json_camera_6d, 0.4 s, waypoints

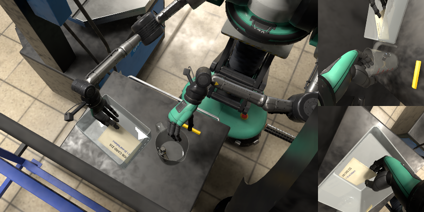R -174 78 1067, 69 63 36, -47 1 88, 22, tips 15 28 125, 21 65 125, 4 66 126, -13 66 121, -28 67 109. L 84 88 970, 24 75 61, 92 -38 10, 36, tips 15 -21 124, 21 -72 125, 4 -72 126, -12 -72 121, -28 -74 109. Camera 1826, -3 -39 -92
{"right": {"position": [-0.174, 0.078, 1.067], "rotation": [-0.556, 0.774, -0.302, -0.469, 0.007, 0.883], "gripper": 0.022, "thumb": [0.015, 0.028, 0.125], "index": [0.021, 0.065, 0.125], "middle": [0.004, 0.066, 0.126], "ring": [-0.013, 0.066, 0.121], "little": [-0.028, 0.067, 0.109]}, "left": {"position": [0.084, 0.088, 0.970], "rotation": [-0.312, -0.539, 0.783, 0.919, -0.382, 0.103], "gripper": 0.036, "thumb": [0.015, -0.021, 0.124], "index": [0.021, -0.072, 0.125], "middle": [0.004, -0.072, 0.126], "ring": [-0.012, -0.072, 0.121], "little": [-0.028, -0.074, 0.109]}}

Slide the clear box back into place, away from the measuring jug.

{"right": {"position": [-0.188, 0.066, 1.067], "rotation": [-0.561, 0.781, -0.274, -0.632, -0.191, 0.751], "gripper": 0.022, "thumb": [0.015, 0.028, 0.125], "index": [0.021, 0.065, 0.126], "middle": [0.004, 0.066, 0.126], "ring": [-0.013, 0.065, 0.121], "little": [-0.028, 0.068, 0.109]}, "left": {"position": [0.095, 0.067, 0.931], "rotation": [-0.297, -0.545, 0.784, 0.926, -0.366, 0.095], "gripper": 0.036, "thumb": [0.016, -0.022, 0.124], "index": [0.021, -0.073, 0.126], "middle": [0.004, -0.072, 0.126], "ring": [-0.012, -0.072, 0.121], "little": [-0.028, -0.074, 0.109]}}
